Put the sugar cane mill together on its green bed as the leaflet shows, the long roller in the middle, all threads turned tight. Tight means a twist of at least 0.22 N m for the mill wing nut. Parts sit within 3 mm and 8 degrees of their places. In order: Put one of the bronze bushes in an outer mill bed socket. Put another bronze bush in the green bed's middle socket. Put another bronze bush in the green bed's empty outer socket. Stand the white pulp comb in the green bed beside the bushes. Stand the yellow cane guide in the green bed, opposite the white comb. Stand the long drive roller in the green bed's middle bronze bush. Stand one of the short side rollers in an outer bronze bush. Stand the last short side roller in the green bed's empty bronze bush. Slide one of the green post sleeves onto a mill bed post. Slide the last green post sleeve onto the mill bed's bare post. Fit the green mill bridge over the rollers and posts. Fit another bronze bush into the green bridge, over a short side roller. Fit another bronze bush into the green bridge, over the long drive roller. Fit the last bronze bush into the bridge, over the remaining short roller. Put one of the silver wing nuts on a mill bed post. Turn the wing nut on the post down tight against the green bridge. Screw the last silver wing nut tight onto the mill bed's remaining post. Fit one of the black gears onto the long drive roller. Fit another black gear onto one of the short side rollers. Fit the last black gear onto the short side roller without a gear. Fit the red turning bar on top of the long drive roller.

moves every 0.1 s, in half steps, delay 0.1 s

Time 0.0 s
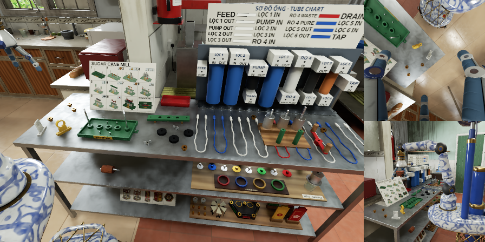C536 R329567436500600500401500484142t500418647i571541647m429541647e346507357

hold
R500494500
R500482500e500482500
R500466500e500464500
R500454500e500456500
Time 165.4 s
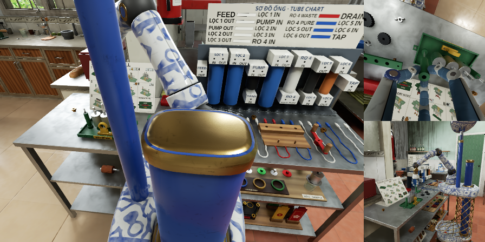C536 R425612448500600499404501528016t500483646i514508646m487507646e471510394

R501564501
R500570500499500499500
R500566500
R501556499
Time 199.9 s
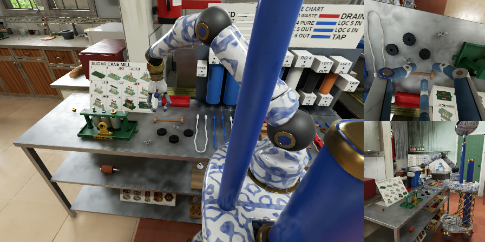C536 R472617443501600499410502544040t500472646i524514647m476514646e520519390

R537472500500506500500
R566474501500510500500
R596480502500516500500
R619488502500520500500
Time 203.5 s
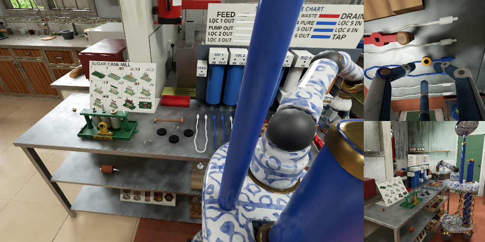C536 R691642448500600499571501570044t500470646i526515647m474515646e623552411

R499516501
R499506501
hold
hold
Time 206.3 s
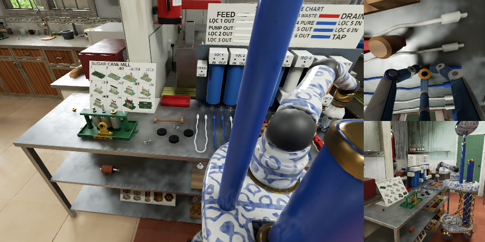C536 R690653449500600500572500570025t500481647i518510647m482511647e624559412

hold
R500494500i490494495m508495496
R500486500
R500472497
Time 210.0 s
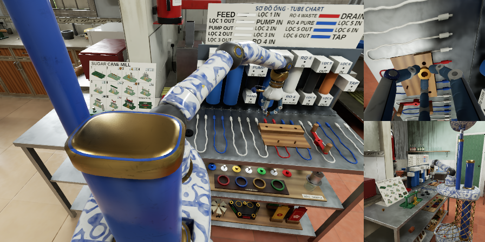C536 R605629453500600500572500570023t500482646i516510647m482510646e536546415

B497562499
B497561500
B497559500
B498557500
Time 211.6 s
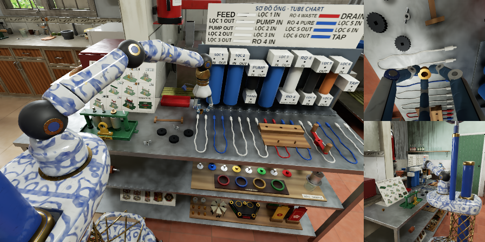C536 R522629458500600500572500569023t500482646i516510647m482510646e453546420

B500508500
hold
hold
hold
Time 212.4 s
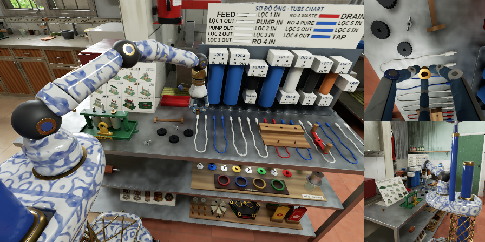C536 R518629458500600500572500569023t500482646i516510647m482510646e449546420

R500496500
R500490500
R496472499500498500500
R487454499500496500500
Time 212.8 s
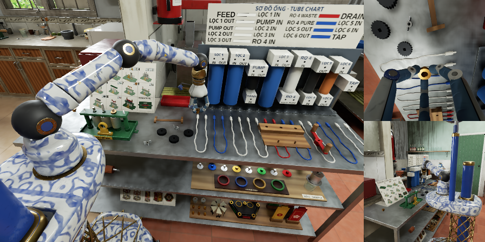C536 R518628458500600500572500569023t500482646i516510647m482510645e449546420

R467436499500492500500
R443426497500488500500
R414428496499486501500i490493495m508495497
R391440496499484501500t500509496i488492494m510494496
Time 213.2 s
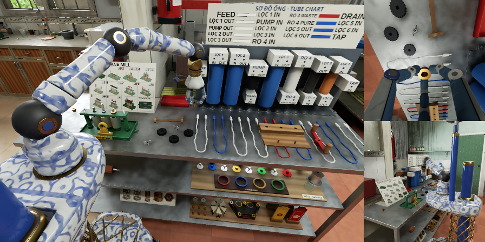C536 R512615457501600501568499574023t500482646i516510647m482510645e442534419

R378456495497480500500t500511495i487492493m511493495
R371468494497478500500i487491493m512493494e404426478
R370478495497478503500e411436471
R370486495497476503500e421444464
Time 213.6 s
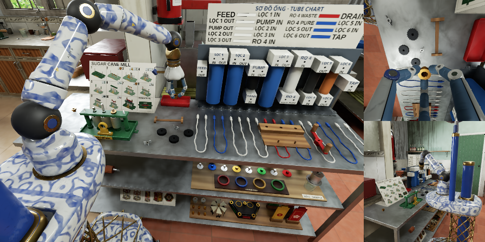C536 R486605456501600501557499582022t500482646i516509646m482510646e421515415

R370492495497476503500e428452459
R367496495499476501500
R370498495499476501500
R370500495497476503500
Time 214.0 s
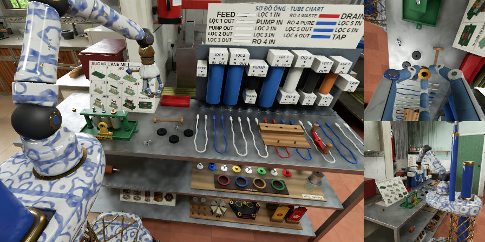C536 R458603455501600501541499591022t500482646i516509647m482510646e405503405

R367500495497478503500
R367500495499478501500
R370500495499480501500
R371500496499482501500
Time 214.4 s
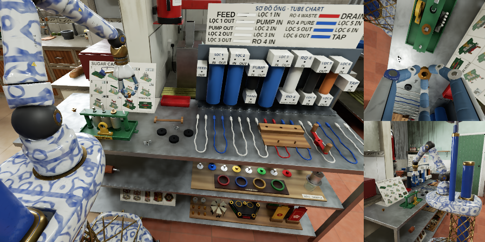C536 R429603453501600500524500597022t500482646i516509647m482510646e395497394

R384504495499486501500
R400508496499488501500
R429518498499492501500
R456524499500496503500
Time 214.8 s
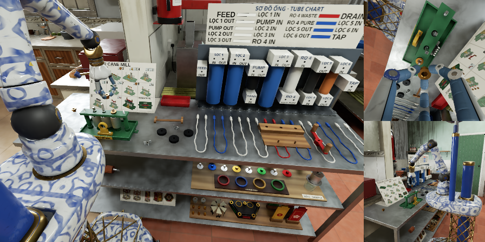C536 R404604452501600499513501599022t500482646i516509647m482510646e389495388

R482518499500498503500
R496510499
R501504501
hold
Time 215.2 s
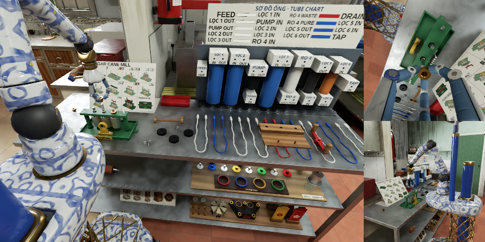C536 R398608451500600499511501599022t500482646i516509647m482510646e387495389

hold
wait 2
Ri486492493
hold
hold
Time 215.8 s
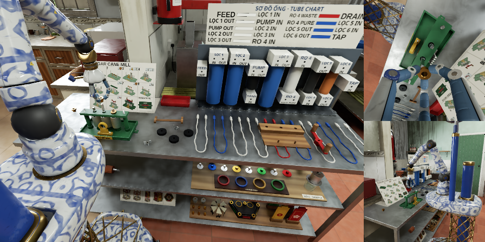C536 R398609452500600499511501599022t500482646i516509647m482510646e387496390

R501502496
R501506493500500503500t500508496i491494495m507495497
R500508492
R500510492
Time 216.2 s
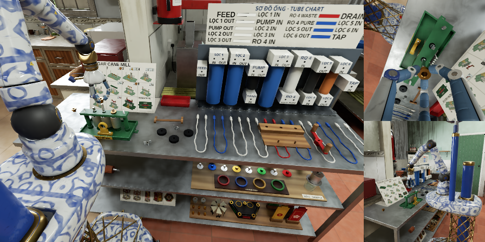C536 R398610451499600499511501599022t500482646i516510647m482510646e388495389

R500510494501500501500e494502503
R501508499
R500508500500500500500
R500514500
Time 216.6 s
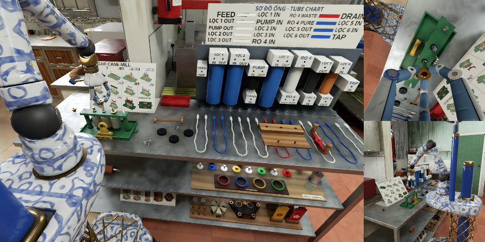C536 R398612450498600500511501599023t500482646i516510646m482510646e387496390

R500526500
R500536500
R500538500
R501536499t500509496i489493494m510494495
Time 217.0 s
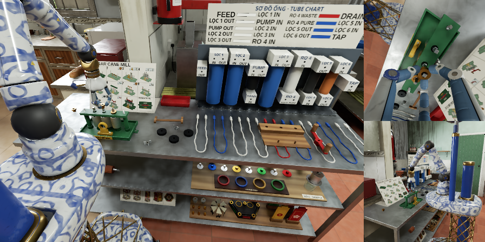C536 R398618450498600499511501599023t500482646i516510646m482510646e386498394

R501528499t500510496i487492494m512493495
R500520500t500511495i487492493m512493494
R500512500
R500508500
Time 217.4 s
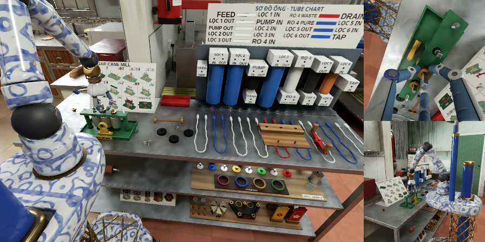C536 R398624450498600499511501599022t500482646i516510646m482510646e385500398

R500506500t500509496i489493494m510494495
R500506500t500508497i491494496m508495497
R500504500
hold
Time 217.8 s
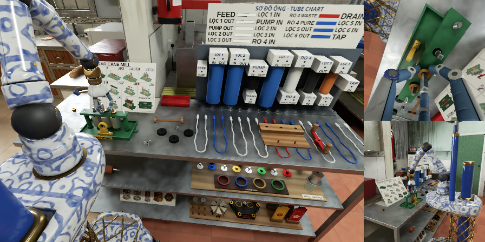C536 R398625450498600499511501599023t500482646i516510646m482510646e385501399

hold
Rt500504498i495497498m504498498
Rt500499500i499500500m500499500
Ri501500500m499500500
Rt500499500i502501500m499501500
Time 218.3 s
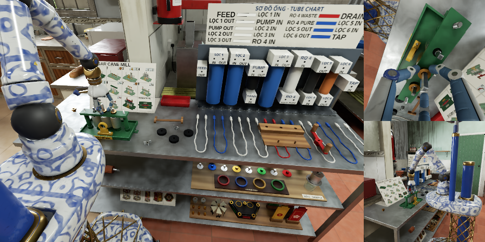C536 R398625450498600499511501599024t500481647i516510647m481510646e385501400

Rt500498500i502501500m498501500
Rt500497500i503501500m497502500
Rt500494500i506503500m494504500
Ri507503500m494504500
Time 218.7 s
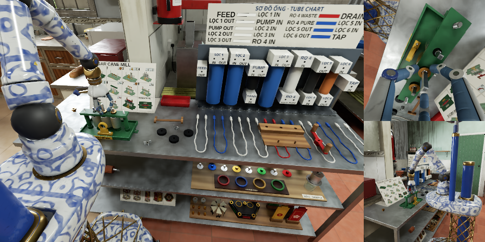C536 R398625450498600499511501599029t500478647i519511647m479511646e385501400

Ri506503500m495504500
Ri502501500m496503501
Ri499500500
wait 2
R500498500m499501501
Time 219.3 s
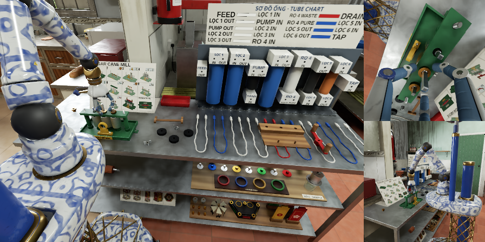C536 R398625450498600499511501599040t500474647i523514647m474515646e385501400

R500492500
R500478500m501499500
R500464500m503498500
R501456499m504497499
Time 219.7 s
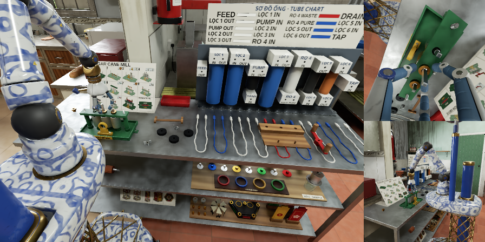C536 R398622450498600499511501599040t500474647i523513647m473516647e385500398

R500450500
R499446501
R492446506500498500500t500497500i503501500m498501500
R469456520500494500500
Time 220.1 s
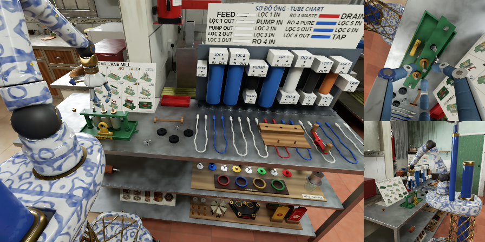C536 R398611450498600500511500599038t500473647i523513647m477513646e387496390

R444466537500490500500t500497500
R420480556499484499500
R404490566500480500500i501501500
R397498570500478500500e448534544
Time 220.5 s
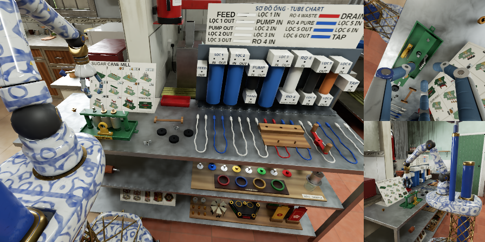C536 R384604459499600499501501600043t500470647i526514647m474515647e384496391

R393502571500474500500
R393504571503472500500
R396508571503472500500
R396518571503472500500
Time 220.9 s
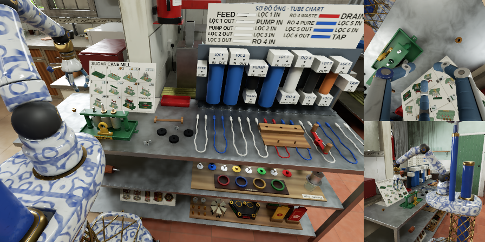C536 R361604474500600499482501598044t500470647i526515647m474515647e373505401

R397532570501472501500
R406554564501470501500
R415574557504472501500
R431594547504474501500
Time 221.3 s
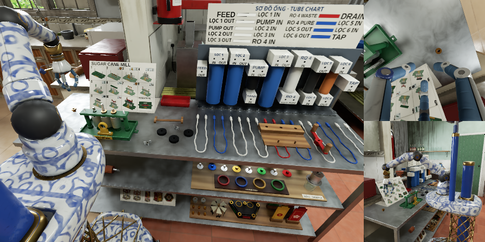C536 R340613489501600499461502592044t500470647i526515647m474515647e363522414

R449608537501476501500
R469610526501480501500
R483602514503484503500
R494580506503490503500
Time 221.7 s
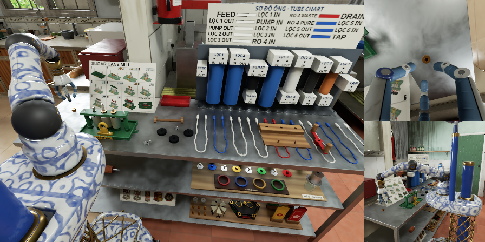C536 R329636495501600499447502585044t500470647i526515647m474515647e357542425

R500556503501494501500
R501534501
R501516501503498500500
R501504501
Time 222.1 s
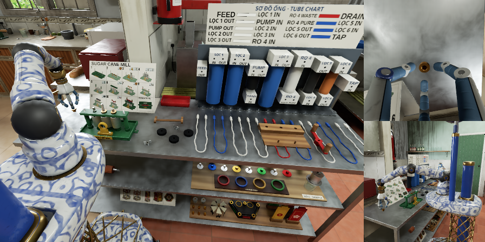C536 R329647496501600500443501582044t500470647i526515647m474515647e356550427

hold
hold
hold
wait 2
R501504501e494506500
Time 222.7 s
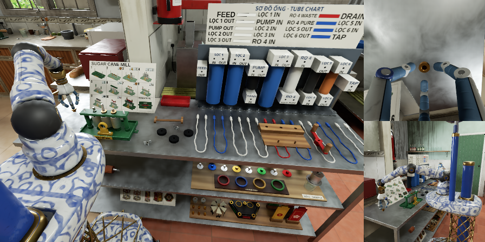C536 R329647496501600501443500582044t500470647i526515647m474515647e356550427

R503510500499500501500e496510501
R500520500
R501528501499502501500
R501524501
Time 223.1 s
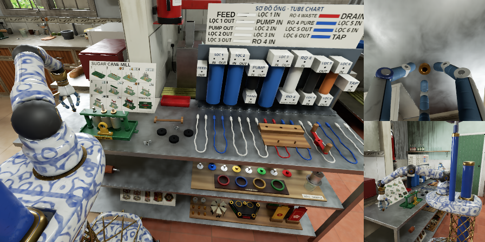C536 R329650496500600500443500582044t500470647i526515647m474515647e356552428

R501514499
hold
hold
hold
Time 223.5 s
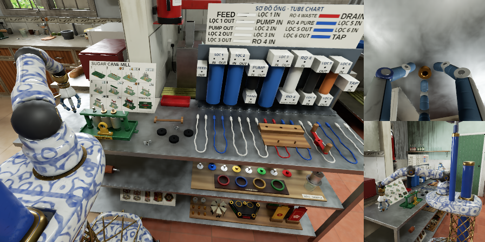C536 R329653496500600499444500583044t500470647i526515647m474515647e356555428

Rt500505500i496497500m504498500
hold
Rt500505500i496498500m504498500
Rt500505500i495498500m504498500
Rt500505500i495498500m504498500
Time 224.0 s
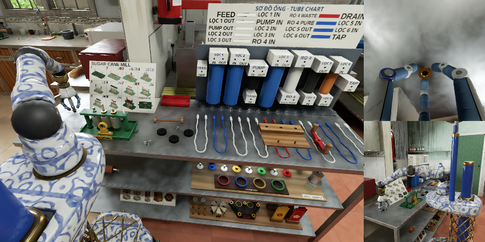C536 R329653496500600499444500583035t500475647i522513647m478513647e356554428

Rt500505500i496497500m504497500
Rt500505500i496497500m504497500
Rt500505500i495497500m504497500
Rt500502499i498499499m502499499
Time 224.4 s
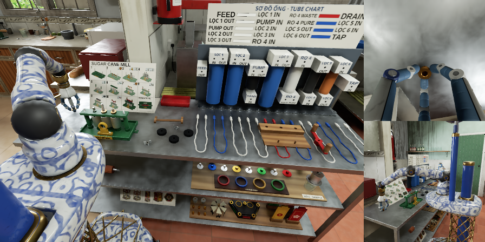C536 R329653496500600499444500583025t500480647i518511647m482510647e356554428

Rt500505497i493496496m507496496
Rt500509495i488493493m512493493
Rt500512495i486491493m514492493
R500494500t500511495
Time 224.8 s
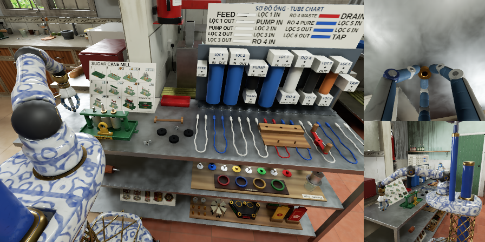C536 R329653496500600499444500583023t500481646i517510646m483509646e356554428

R500484500
R500478500i486493493
R500476500m512492494
R500480500
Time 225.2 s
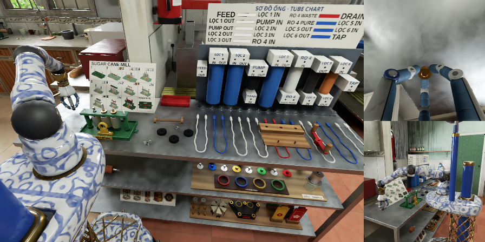C536 R329650496500600499444500583022t500482646i517510646m484510646e356553428

hold
hold
hold
hold
R500496500
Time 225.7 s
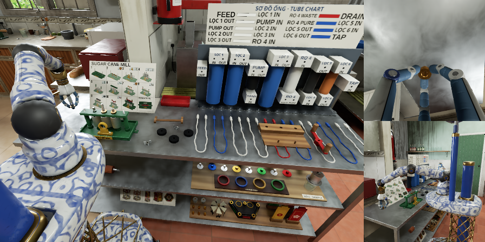C536 R329648496500600499444500583022t500482646i517510646m483509646e356551427

R500490500
R500476500500502500500
R501458499500504500500
R507434496500508500500
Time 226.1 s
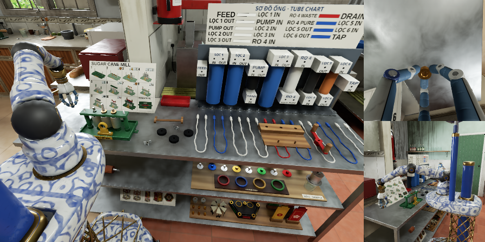C536 R329644496500600499445500583022t500482646i517510646m483509646e356550427

R514414489500510500500
R528400477500514500500
R542398466500518500500
R559410452499522499500
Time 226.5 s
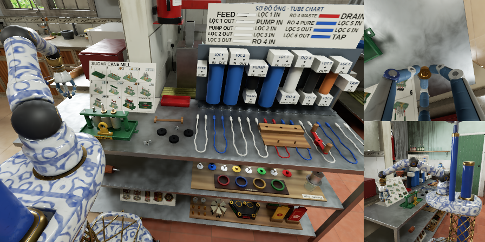C536 R334625493499600500452499588022t500482646i517510646m483509646e359536422

R575426439499524499500
R586448430499524499500
R594468425499524499500e535424439
R596486423499522499500i487491493e535438442
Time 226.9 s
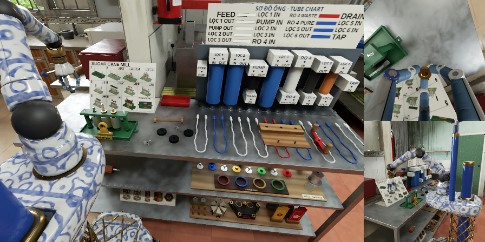C536 R351611479499600501469499595022t500482646i517510646m483509646e366515409

R597494422499522499500e539448446
R599498423499522499500
R596500426499520499500
R586504433497516497500
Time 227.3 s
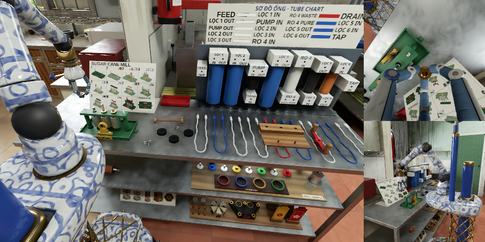C536 R372610463499600502484498599022t500482646i517510646m483509646e375502397

R572510442496512499500
R551518460499508499500
R528522477499504499500
R513518490
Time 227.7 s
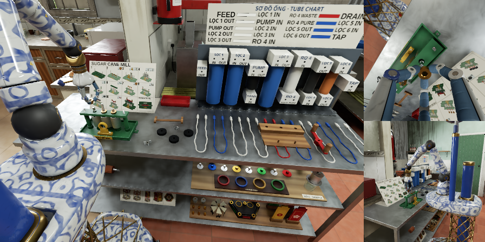C536 R385613452500600501492499600022t500482646i517510646m483509646e383497390

R506512497
hold
hold
hold
hold
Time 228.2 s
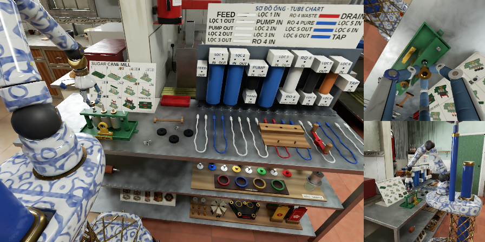C536 R386615451500600500493500600022t500482646i517510646m483509646e383497392

hold
R497500500
hold
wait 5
R501504499i486493493
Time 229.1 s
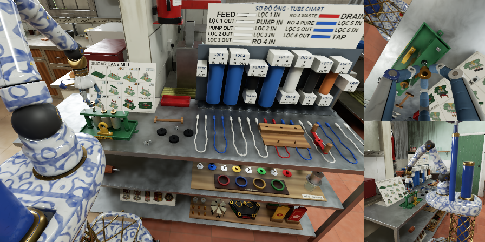C536 R386615451500600500493500600022t500482646i517510646m483509646e382497392

R501510499
R501512501
R501512501
R500514500
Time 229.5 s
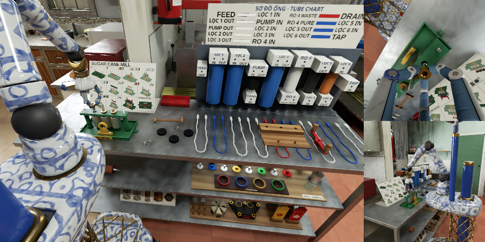C536 R386617451500600500493500600022t500482646i517510646m483509646e382498393

R501518499
R500522500
R500526500
R500520500
